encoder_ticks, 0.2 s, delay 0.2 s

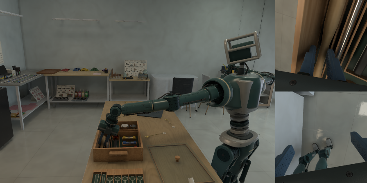R joints 100 89 -82 120 -82 92 -136, 372 -376 1164, 21 11 -97, -19 -97 -15, 110. L joints 55 83 -67 32 -85 58 -81, 306 848 1009, 19 32 -93, -46 -80 -38, 21. Torso joints 501. Base. Camera -632 1269 1577, 79 -55 -25, -57 -82 2
3186,3059,1114,3417,1118,3091,502,110,2673,2992,1285,2416,1078,2711,1127,21,501,0,0,2048

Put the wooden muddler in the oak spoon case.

3186,3059,1114,3417,1118,3091,502,110,2763,3021,1323,2455,975,2801,1146,61,501,0,0,2048
